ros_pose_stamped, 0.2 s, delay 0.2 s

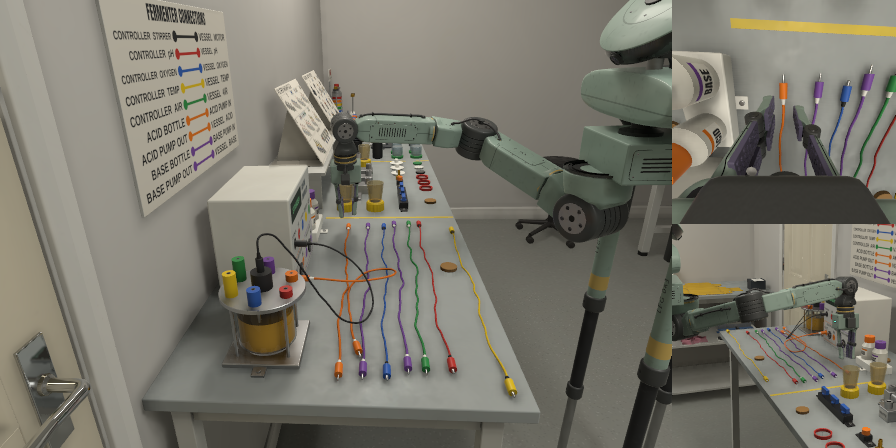R 777 -274 73, -1 -14 -99, -100 -4 1, 24. Base. Camera 692 969 528, 9 -92 -37, -100 -8 -4
pose: {position: {x: 0.7767, y: -0.2739, z: 0.0734}, orientation: {x: 0.718, y: -0.693, z: 0.045, w: 0.052}}
gripper: {position: 0.0240}
base: {forward: 0.0000, left: 0.0000, turn_left: 0.000}

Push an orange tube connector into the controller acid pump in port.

pose: {position: {x: 0.7778, y: -0.2745, z: 0.0550}, orientation: {x: 0.718, y: -0.693, z: 0.052, w: 0.052}}
base: {forward: 0.0001, left: 0.0001, turn_left: 0.000}
